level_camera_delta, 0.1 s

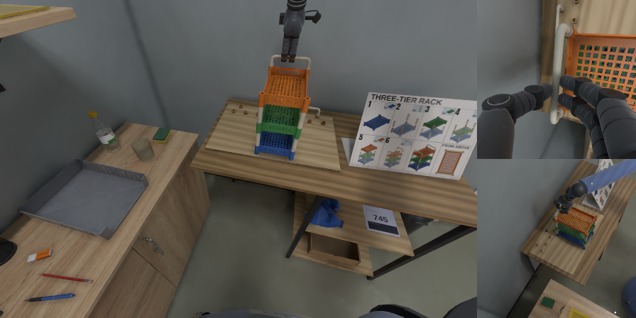R 203 279 849, 9 94 32, -22 33 -92, 7, tips 0 -16 176, 15 13 178, -15 13 178. Base. Camera 630, 0 72 69, 100 0 0

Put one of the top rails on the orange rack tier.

R500502500500500500499t500499500i500501500m500501500
